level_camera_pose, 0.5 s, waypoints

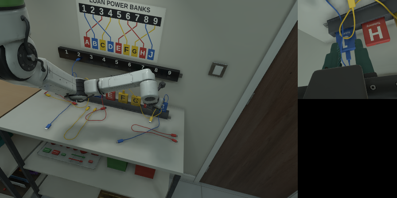R 107 544 698, 26 79 56, -90 -1 43, 27. Base. Camera 1549, 7 58 81, 99 -13 0
R527636425526579556410499543027 B500500500

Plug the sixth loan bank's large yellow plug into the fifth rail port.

R523654432526596513420514558027
